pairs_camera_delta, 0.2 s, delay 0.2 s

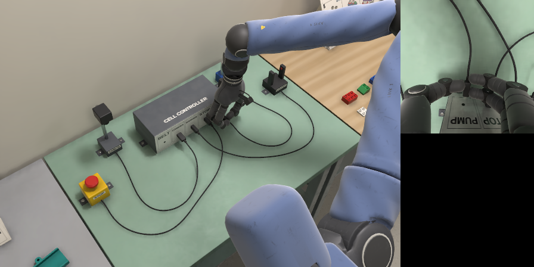R 87 -44 1450, -7 68 73, -73 47 -50, 6, tips 0 -16 158, 15 12 159, -15 14 159. Base. Camera 1147, -1 -62 -79

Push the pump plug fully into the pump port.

position x=-2 y=-2 z=+1 rotation rx=+0.5 ry=-0.2 rz=+0.5 grip=-6 thumb thumb_x=+0 thumb_y=+9 thumb_z=-4 index index_x=+0 index_y=-7 index_z=-4 middle middle_x=+0 middle_y=-7 middle_z=-4
